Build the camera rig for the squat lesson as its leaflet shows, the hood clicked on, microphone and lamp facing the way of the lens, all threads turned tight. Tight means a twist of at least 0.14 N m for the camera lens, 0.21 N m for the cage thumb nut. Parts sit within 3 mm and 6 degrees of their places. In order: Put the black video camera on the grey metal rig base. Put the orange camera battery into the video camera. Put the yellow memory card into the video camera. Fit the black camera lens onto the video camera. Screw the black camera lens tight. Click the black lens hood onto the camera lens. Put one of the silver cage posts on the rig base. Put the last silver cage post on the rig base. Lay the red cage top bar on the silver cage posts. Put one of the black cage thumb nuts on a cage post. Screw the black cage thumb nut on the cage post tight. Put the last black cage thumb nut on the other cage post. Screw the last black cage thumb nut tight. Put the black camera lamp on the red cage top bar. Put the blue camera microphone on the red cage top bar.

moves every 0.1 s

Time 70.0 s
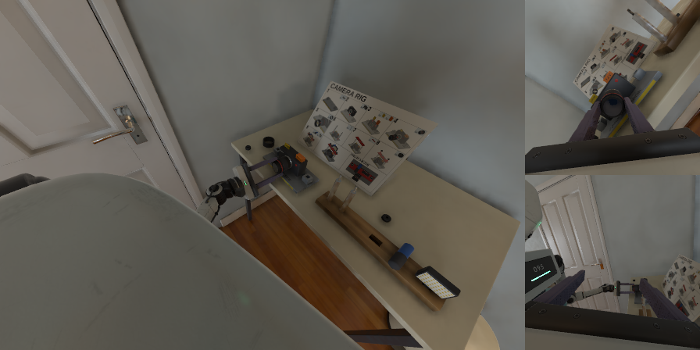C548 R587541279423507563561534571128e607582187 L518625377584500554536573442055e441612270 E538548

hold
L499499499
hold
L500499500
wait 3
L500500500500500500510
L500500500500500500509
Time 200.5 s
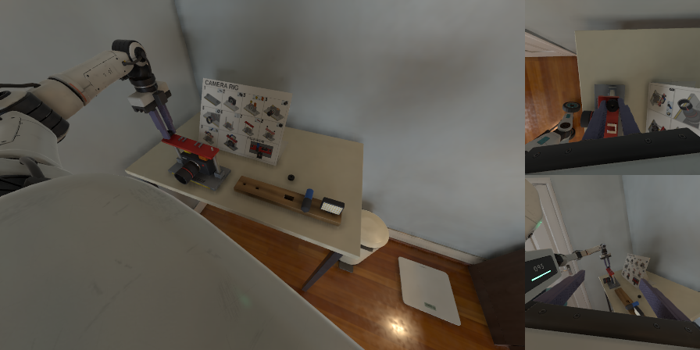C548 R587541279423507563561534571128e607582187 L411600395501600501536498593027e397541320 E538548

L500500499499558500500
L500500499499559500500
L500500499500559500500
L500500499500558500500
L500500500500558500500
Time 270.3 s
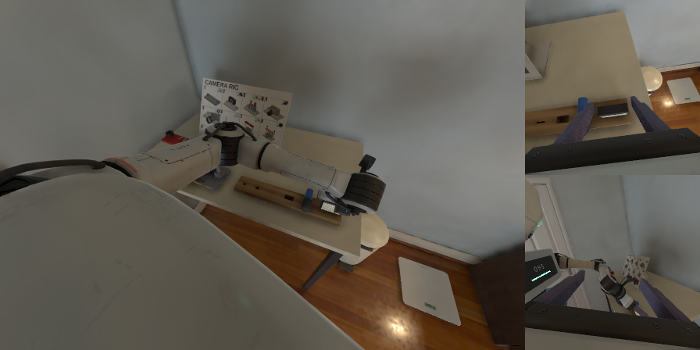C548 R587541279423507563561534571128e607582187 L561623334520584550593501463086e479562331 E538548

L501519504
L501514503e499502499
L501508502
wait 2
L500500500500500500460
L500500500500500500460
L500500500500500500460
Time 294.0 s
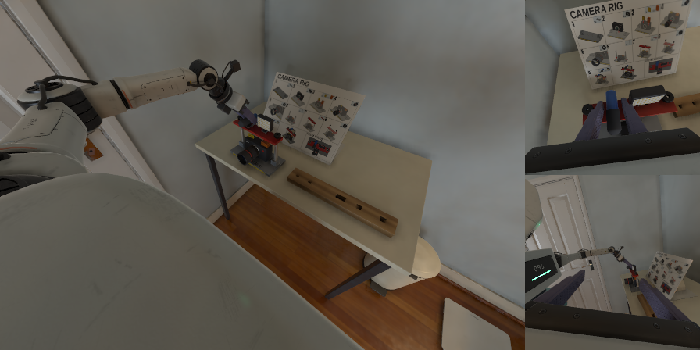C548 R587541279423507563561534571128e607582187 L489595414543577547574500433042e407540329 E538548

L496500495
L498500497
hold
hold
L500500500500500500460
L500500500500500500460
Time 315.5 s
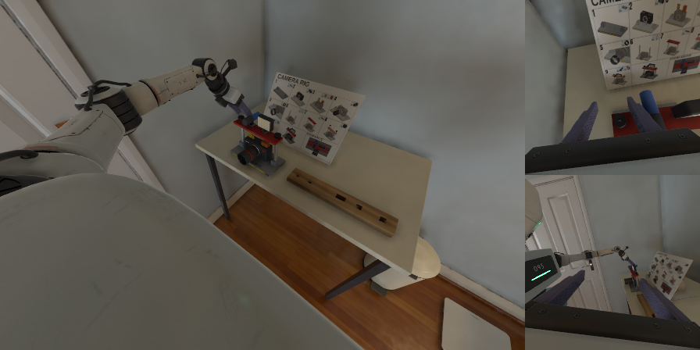C548 R587541279423507563561534571128e607582187 L482601434539581544575500434070e423545336 E538548

L498504497
L497501496
L497501497
L498500498
L498500498
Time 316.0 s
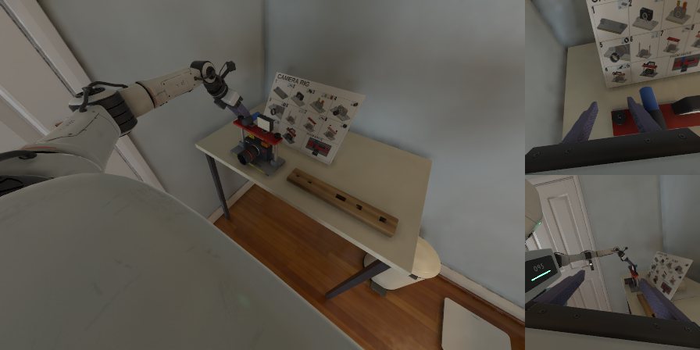C548 R587541279423507563561534571128e607582187 L481602432539581545575500434070e420545335 E538548

L499500498
L499500499
hold
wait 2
L501496501
L501491502
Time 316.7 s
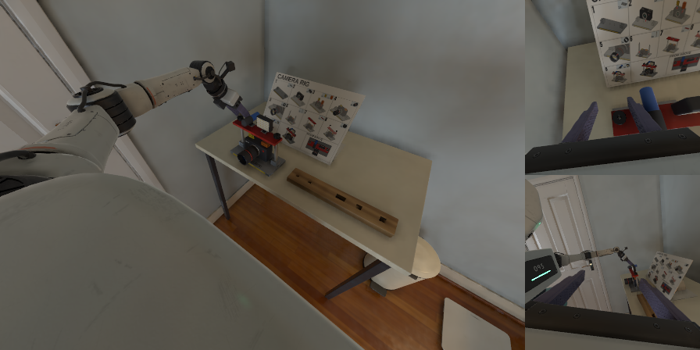C548 R587541279423507563561534571128e607582187 L481601432539581545575500434070e420545335 E538548

L501485500
L499480497
L496474494
L494471491
L491473481
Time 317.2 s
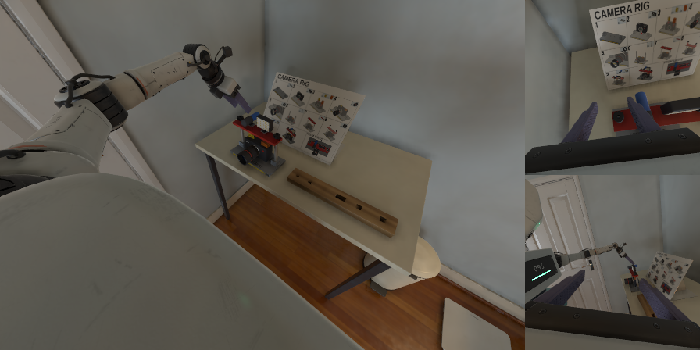C548 R587541279423507563561534571128e607582187 L479589430539581545575500434070e417541334 E538548

L488476471
L485478464
L484480461
L485483462
L487485465
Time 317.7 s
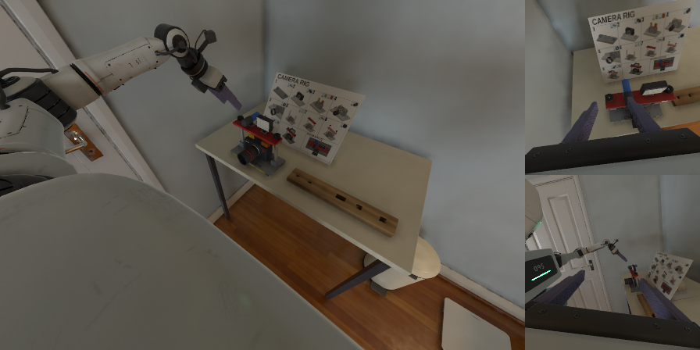C548 R587541279423507563561534571128e607582187 L472577411538580545576501435070e399536323 E538548

L490489473
L493493482
L497497491
hold
hold
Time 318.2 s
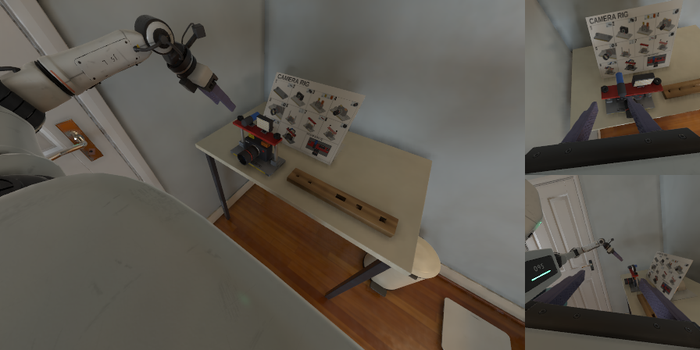C548 R587541279423507563561534571128e607582187 L468574403539581545576500434070e393534317 E538548

L500500500
hold
hold
hold
hold
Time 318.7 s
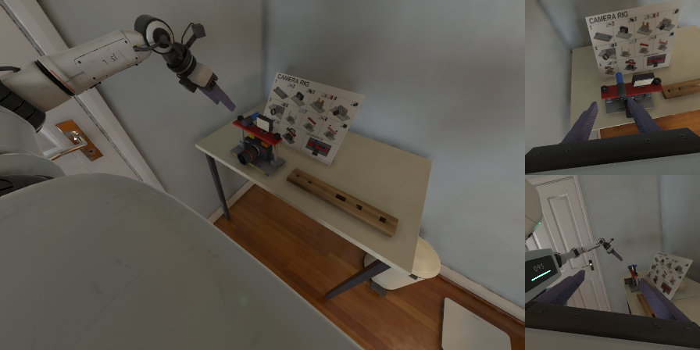C548 R587541279423507563561534571128e607582187 L468574403539581545575500434070e393534317 E538548

hold
hold
hold
hold
hold
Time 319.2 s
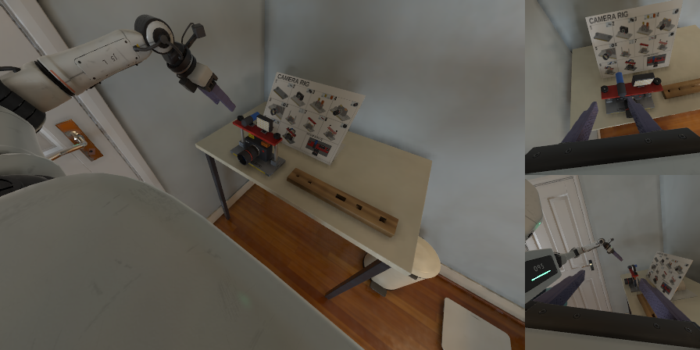C548 R587541279423507563561534571128e607582187 L468574403539581545575500434070e393534317 E538548

done
